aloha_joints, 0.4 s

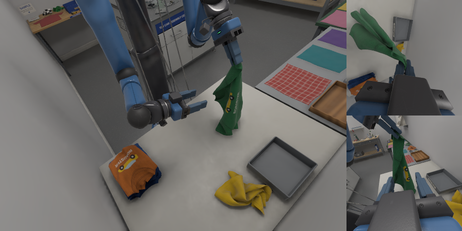R joints 17 2 105 78 -101 -75, 468 -110 343, 17 95 -26, 99 -17 1, 59. L joints -27 10 137 -11 -107 105, 492 53 425, 63 -11 -77, 77 -4 64, 7. Torso joints 839. Base. Camera 790 -385 796, -56 28 -78, 61 78 -16
[-0.473, 0.168, 2.386, -0.201, -1.871, 1.834, 0.08, 0.296, 0.041, 1.828, 1.354, -1.761, -1.315, 0.63, 0.839, 0.000, 0.000, 0.000]

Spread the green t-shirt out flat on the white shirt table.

[-0.473, 0.167, 2.387, -0.201, -1.871, 1.834, 0.08, 0.296, 0.041, 1.829, 1.353, -1.761, -1.314, 0.63, 0.839, 0.000, 0.000, 0.000]
